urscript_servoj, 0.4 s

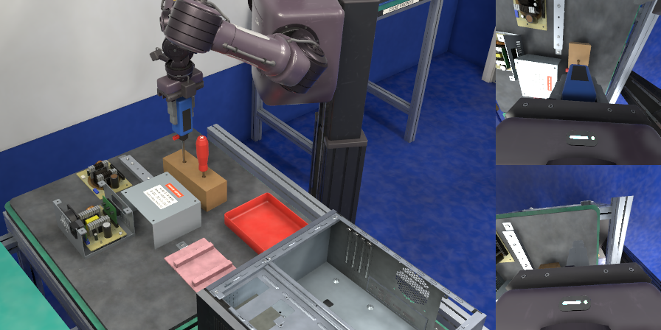R joints 101 45 -116 133 -71 -7 56, 319 -155 103, 0 0 -100, -87 -50 0, 0. L joints 125 22 -111 128 -65 21 138, 334 48 220, 0 0 -100, -83 -55 0, 42. Torso joints 749. Base. Camera 389 1519 1183, -12 -78 -61, -99 14 2
servoj([1.7558, 0.7825, -2.0308, 2.3239, -1.2376, -0.1290, 0.9689]) # right
rq_move(255) # right
servoj([2.1753, 0.3863, -1.9327, 2.2311, -1.1356, 0.3661, 2.4091]) # left
rq_move(158) # left
set_torso([0.749])
set_base([0.000, 0.000, 0.0000])

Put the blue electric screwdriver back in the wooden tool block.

servoj([1.7538, 0.7827, -2.0322, 2.3226, -1.2359, -0.1308, 0.9672]) # right
rq_move(254) # right
servoj([2.0888, 0.3427, -2.0111, 2.2132, -1.0842, 0.2416, 2.4073]) # left
rq_move(181) # left
set_torso([0.750])
set_base([0.000, 0.000, -0.0004])
